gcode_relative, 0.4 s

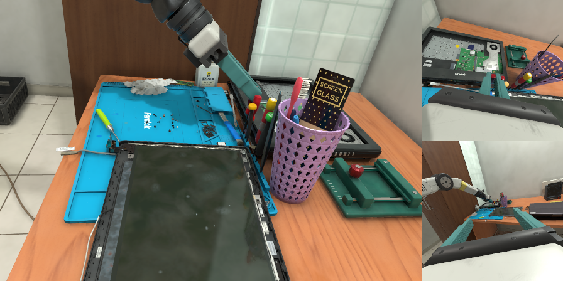R 562 -24 256, 30 95 -7, 95 -30 1, 110. L 772 743 104, 63 42 -65, 60 -79 7, 11. Camera 1041 243 343, -48 69 -54, 77 62 12

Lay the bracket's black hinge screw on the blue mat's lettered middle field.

T2 G91 G1 X-0.5 Y1.2 Z11.9 A0.0 B0.0 C0.0 S0.1
